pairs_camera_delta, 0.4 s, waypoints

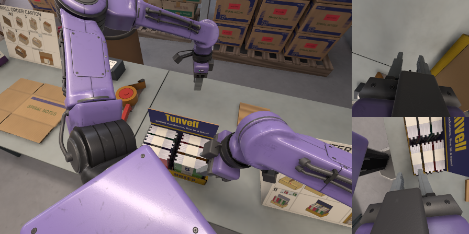R 76 125 443, -32 42 85, 29 -81 51, 37. L 90 -139 688, -1 57 82, -3 82 -57, 37. Base. Head 52 55. Camera 682, 0 -57 -82

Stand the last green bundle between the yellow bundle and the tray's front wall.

R: position x=-3 y=-2 z=-16 rotation rx=+0.2 ry=+0.1 rz=-0.2 | L: position x=+1 y=+0 z=+0 rotation rx=+0.2 ry=-0.1 rz=+0.0 | base forward=+0 left=+0 turn_left=-0.1
